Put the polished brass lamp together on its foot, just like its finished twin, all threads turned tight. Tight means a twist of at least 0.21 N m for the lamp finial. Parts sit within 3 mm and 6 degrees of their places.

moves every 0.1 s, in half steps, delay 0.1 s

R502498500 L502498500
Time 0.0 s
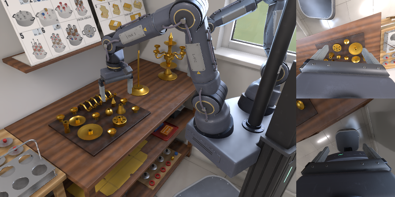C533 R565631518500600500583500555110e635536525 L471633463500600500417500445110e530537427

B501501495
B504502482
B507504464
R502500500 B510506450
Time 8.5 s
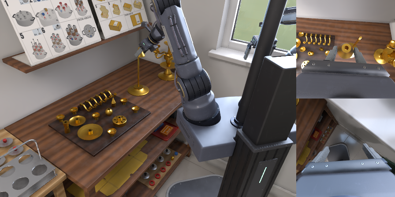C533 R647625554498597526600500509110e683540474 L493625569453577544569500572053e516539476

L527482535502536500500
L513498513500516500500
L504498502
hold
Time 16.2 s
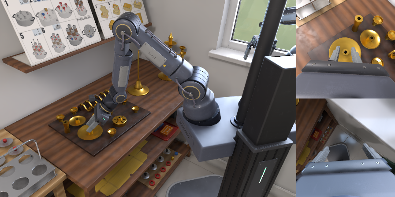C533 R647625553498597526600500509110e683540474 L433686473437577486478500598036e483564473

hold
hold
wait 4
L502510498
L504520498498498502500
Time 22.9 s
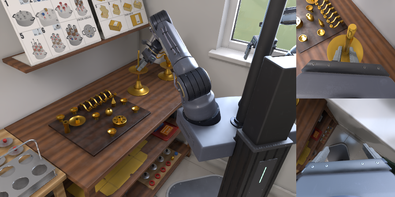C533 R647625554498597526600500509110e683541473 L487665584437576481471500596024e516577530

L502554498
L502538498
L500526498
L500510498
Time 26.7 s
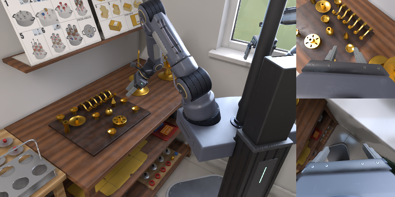C533 R647625553498597526600500509110e683541473 L473673532436577493489500599055e504557504

L419526420500478502500e460518476
L426528432500480502500
L443528450500484500500
L466518475500492500500
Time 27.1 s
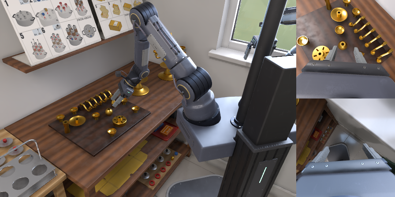C533 R647625553498597526600500509110e683541473 L455679515438577482472500596055e496560499

L485508488
hold
L500498500
hold
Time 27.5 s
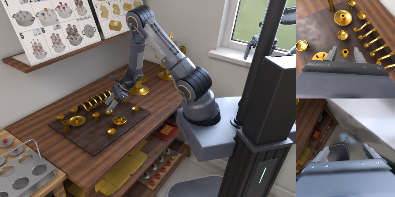C533 R647625553498597526600500509110e683541473 L451681512439577480469500595055e494563499

L502500500
L502510500
L502522500
L500534498
L500540498
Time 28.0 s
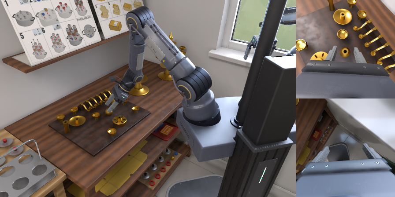C533 R647625553498597526600500509110e683541473 L451684512439577480469500595055e493565500

L502536498
L502524500
L502512498
hold
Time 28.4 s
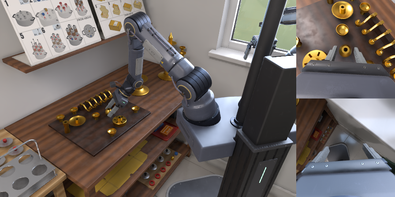C533 R647625553498597526600500509110e683541473 L451691512439577480469500595055e490571504

hold
L500498500500500500460
L500498500500500500460
L502500498500500500460
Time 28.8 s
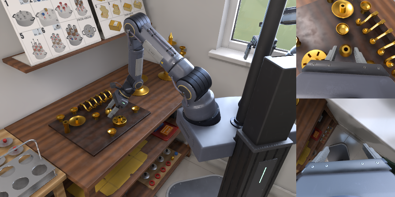C533 R647625553498597526600500509110e683541473 L451692512439577480469500595055e490571504

L502498498500500500460
L502498498502500500490
L500498498502500500490
L500498498500500500490
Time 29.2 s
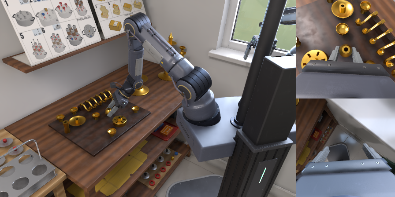C533 R647625553498597526600500509110e683541473 L451692512439577480469500595040e490571504

hold
hold
hold
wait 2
L502484500
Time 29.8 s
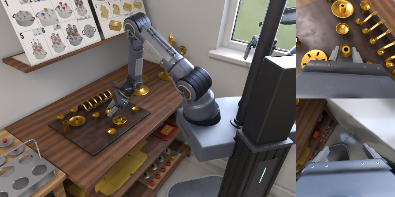C533 R647625553498597526600500509110e683541473 L451692512439577480469500595040e490571504

L505466507
L514442523
R502500498 L524424545
L532410561
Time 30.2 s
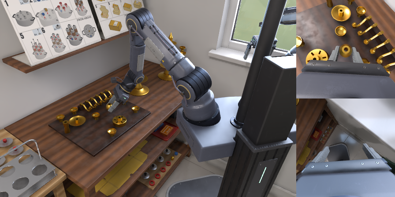C533 R647625553498597526600500509110e683541473 L453681517439577480469500595040e495563501

L538408568
L539410572
L539410576
L541412578500502502500e524478496
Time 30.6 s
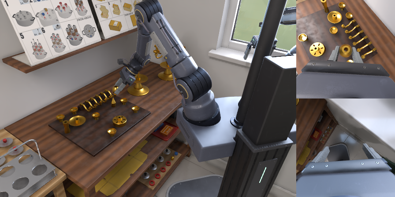C533 R647625554498597526600500509110e683541474 L460664531439577480469500595040e502555499

L541414578
L541416578
L542416581500500500500
L543420579
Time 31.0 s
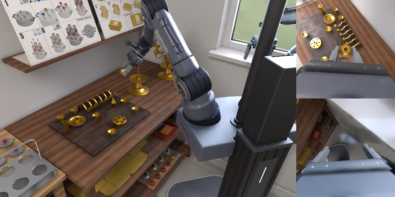C533 R647625554498597526600500509110e683540474 L469646548439577480470500595040e507551499

L542420582
L542422582
L544426585500502500500
L544436585
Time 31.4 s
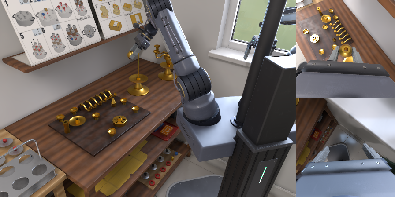C533 R647625554498597526600500509110e683540474 L478630566439577480470501595040e513552505

L542448584
L534472564
L522492540
L508498517
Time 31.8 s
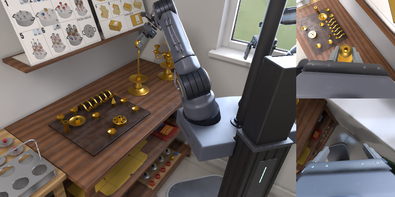C533 R647625554498597526600500509110e683540473 L487621582439577480470501595040e519557516

hold
hold
hold
L498512498500500502500
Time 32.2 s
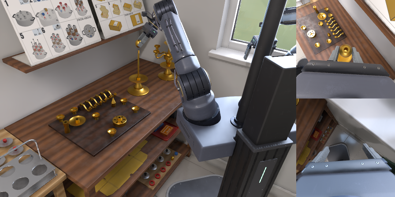C533 R647625553498597526600500509110e683540473 L487622583439577481470501596040e520559518

L498524498
L498530498498500502500
L498528496
L500528496500500502500
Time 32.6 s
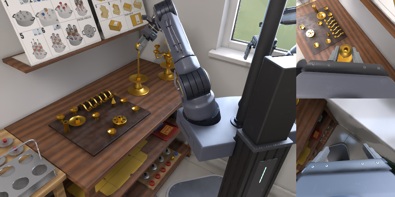C533 R647625554498597526600500509110e683540473 L487628583438576480470501596040e520561520

L500526498
L500528498
L500532498
L500550496e489522513
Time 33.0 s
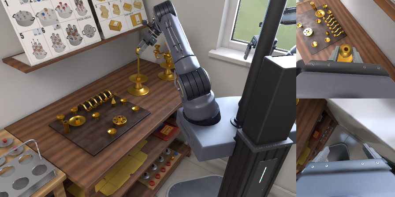C533 R647625554498597526600500509110e683540473 L487635583438575480470501596040e519563522

L500568498
L498582498
L498586498
L500588498
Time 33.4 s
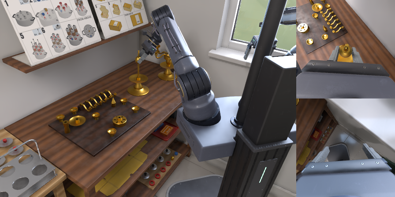C533 R647625554498597526600500509110e683540473 L487652583437575480470501596040e518570527

L500584498
L500570498500500500490
L502550498502500500490
L502536498502500500490
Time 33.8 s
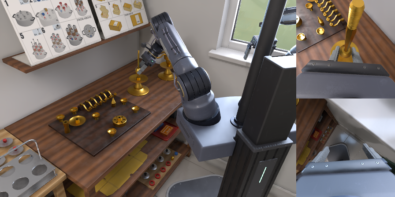C533 R647625554498597526600500509110e683540473 L487668583437575480470501595038e518578532

L500522498
L500510498
hold
hold
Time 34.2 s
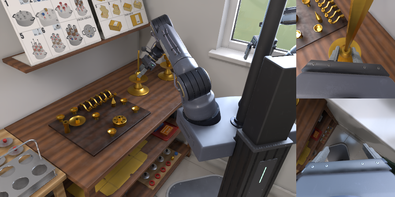C533 R647625553498597526600500509110e683540473 L487671583437575480470500595038e518579532

L500502498500500498511
hold
hold
hold
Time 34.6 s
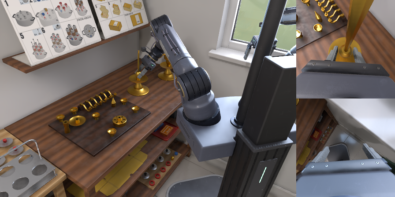C533 R647625554498597526600500509110e683540473 L487671583438576480470500595049e517580532

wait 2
L510486501
L522474504498502500500
L530464503498504500500
L534462497500508500500
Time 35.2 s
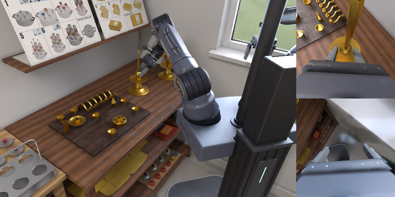C533 R647625554498597526600500509110e683540473 L490668584438576480471501596049e519578532

L538466478502520500500
L539474454500532500487e494436455
L527486424500538498500
L509500404500536498500
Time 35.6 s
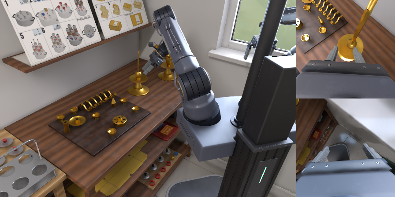C533 R647625554498597526600500509110e683540473 L498661578435576492489501599049e520568526

L493510389500528498500
L481516384500518498500
L469520384498500498500
L461522382498484500500
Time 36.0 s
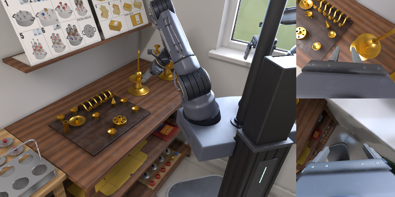C533 R647625553498597526600500509110e683540474 L494665551436577503505500600036e515554510

L455520385500470502500
L451520387500460502500
L447522384500450502500e468508481
L445524386500444502500
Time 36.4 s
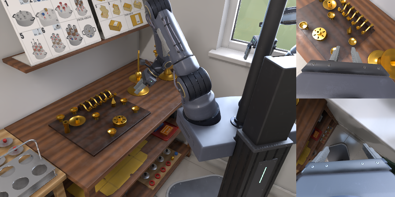C533 R647625554498597526600500509110e683540474 L484669527436576485477500597036e509554505

L445528388498444502500
L446532392500450500500
L450536399500458500500
L455536409500466498500
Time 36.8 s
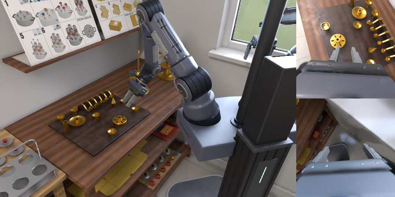C533 R647625554498597526600500509110e683540474 L472677504446575463443500582036e501558502

L468530437502478498500
L480520460502488498500
L492510481500494500500
L499502494
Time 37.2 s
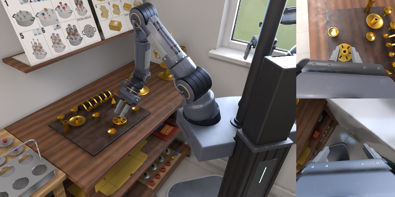C533 R647625553498597526600500509110e683540474 L467681494452576458434500575036e497560500

hold
hold
hold
L502508500
L504520500502500500500
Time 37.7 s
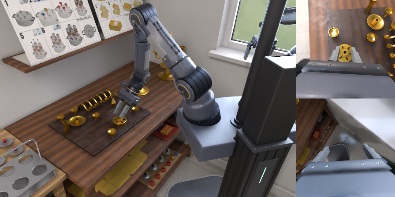C533 R647625553498597526600500509110e683540474 L467682494452576457434500575036e496561501

L504524500
L502522498
L502514498
hold
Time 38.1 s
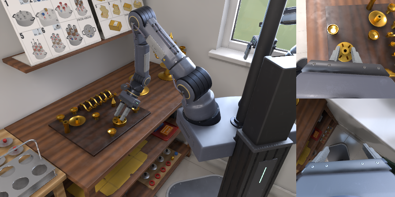C533 R647625554498597526600500509110e683540474 L467687494452576458434500575036e495565504

hold
L500498498500500498464
hold
hold
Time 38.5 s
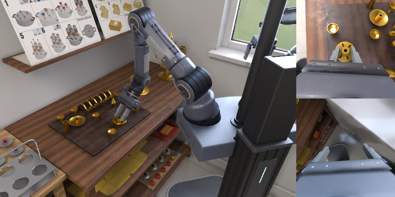C533 R647625554498597526600500509110e683540474 L467687494452577457434500575036e495565504

hold
hold
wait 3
L502486502500502502500
L503474508500504502500
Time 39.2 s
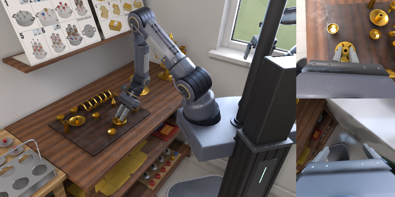C533 R647625553498597526600500509110e683540474 L467687494452577457434500575024e495565504

L505458527500512500500
L511442549500520500500
L515426570500528502500
L520414584500534502500
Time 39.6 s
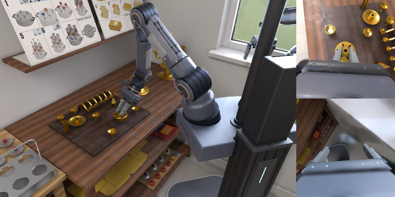C533 R647625553498597526600500509110e683540474 L468680500449577462440500580024e499559501

L521410589500536502500
L519410588500534502500
L519408590502536500500
L519406590502536500500
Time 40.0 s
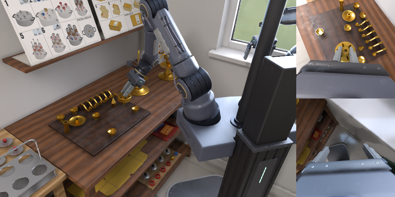C533 R647625554498597526600500509110e683540474 L473659521440577478466500594024e509547492

L520406586500534502500
L519408588500534502500
L521408591500536502500
L521408591502536502500
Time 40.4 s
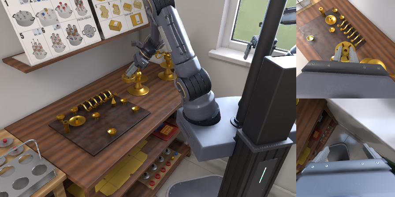C533 R647625554498597526600500509110e683540474 L476643538437577492488500599024e513543487

L523410593502538502500
L523416591500538502500
L525420597500540500500
L526428601502540500500e496508516
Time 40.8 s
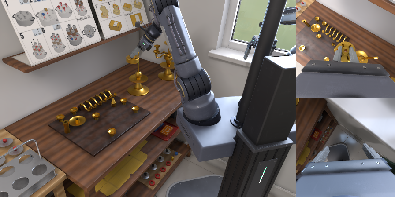C533 R647625554498597526600500509110e683540474 L482622561437577512519500598024e515541485

L527448597502538502500
L524470587502536502500
L520494564502528502500
L510510537500516502500
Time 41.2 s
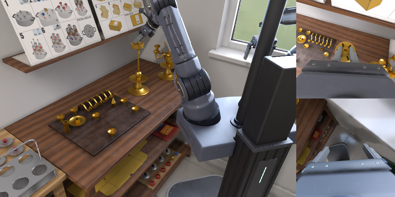C533 R647625554498597526600500509110e683541473 L487614581443577529545500589024e514544491

L507510515500506500500
hold
L502496496
hold
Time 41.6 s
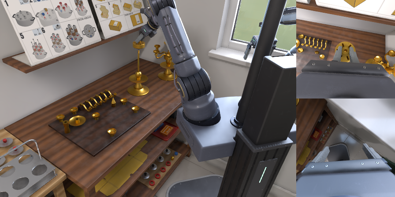C533 R647625553498597526600500509110e683541473 L488616585444577531549500587024e514544493

hold
hold
L500508498
L498520498502502502500
L498526498
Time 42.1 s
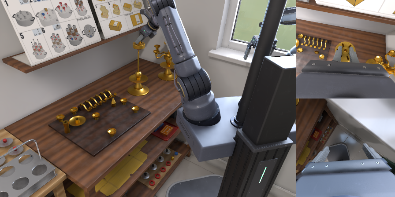C533 R647625554498597526600500509110e683541473 L487619585444576532549500587024e514545493

L500526498500500502500
L502526498
L502526498
L500524496
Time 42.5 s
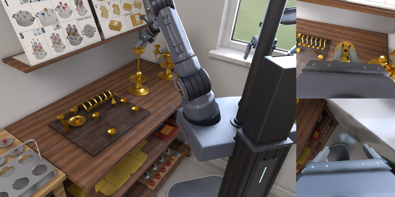C533 R647625554498597526600500509110e683541473 L487625585443576532549500587024e514546496

L500528496
L500546496
L500566498
L500578498
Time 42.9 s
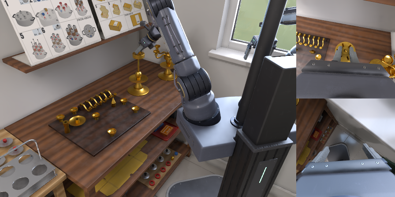C533 R647625553498597526600500509110e683541473 L487635585444576532549500587024e513548499

L500580498
L500570496
L500550496
L500532496
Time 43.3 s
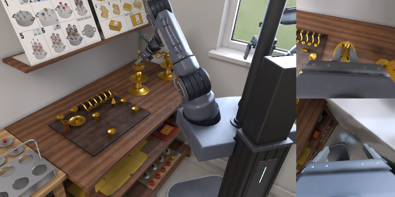C533 R647625554498597526600500509110e683541473 L487651585444576532549500587024e512554507

L500520498
L500508498
hold
hold
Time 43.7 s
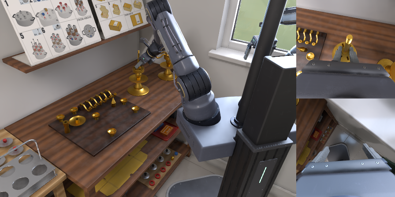C533 R647625554498597526600500509110e683541473 L487656585444576532549500587024e512556511

L500498498500500500511
hold
hold
hold
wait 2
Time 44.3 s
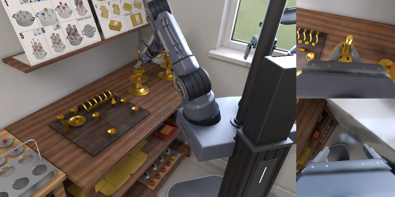C533 R647625554498597526600500509110e683541473 L487656585443576532549500587035e512556511

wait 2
L509488493
L519476486
L533458473500500498500e503474468
L540448462498500496500
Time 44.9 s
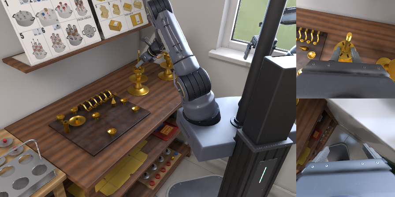C533 R647625554498597526600500509110e683541473 L490653583444576532549500587035e513555509

L529454451497500492500
L507472446493502489489
L475500447491504485500
L447520449490504483500
